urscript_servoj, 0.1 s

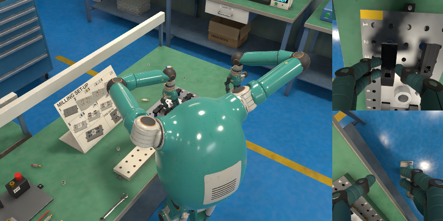R joints 66 113 -68 132 101 -71 -144, 281 -399 159, 1 1 -100, -100 0 -1, 42, tips 0 -30 146, 12 28 146, -12 29 147. L joints 94 24 -81 93 -89 80 117, 378 -69 100, -3 -4 -100, 88 48 -5, 20, tips 0 20 145, 12 -17 147, -12 -17 146. Torso joints 489. Base. Camera -839 592 1311, 67 -35 -66, -45 -89 1
servoj([1.1550, 1.9711, -1.1862, 2.3074, 1.7619, -1.2411, -2.5124]) # right
rq_move(171) # right
set_thumb([0.000, -0.030, 0.146]) # right
set_index([0.012, 0.028, 0.146]) # right
set_middle([-0.012, 0.029, 0.147]) # right
servoj([1.6463, 0.4110, -1.4129, 1.6191, -1.5481, 1.3890, 2.0346]) # left
rq_move(215) # left
set_thumb([0.000, 0.020, 0.145]) # left
set_index([0.012, -0.017, 0.147]) # left
set_middle([-0.012, -0.017, 0.146]) # left
set_torso([0.489])
set_base([0.000, 0.000, 0.0000])

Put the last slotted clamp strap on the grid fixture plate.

set_index([0.012, 0.029, 0.146]) # right
servoj([1.6456, 0.4037, -1.4166, 1.6091, -1.5463, 1.3939, 2.0226]) # left
rq_move(246) # left
set_thumb([0.000, 0.004, 0.139]) # left
set_index([0.012, -0.004, 0.142]) # left
set_middle([-0.012, -0.005, 0.142]) # left
set_base([0.000, 0.000, 0.0001])
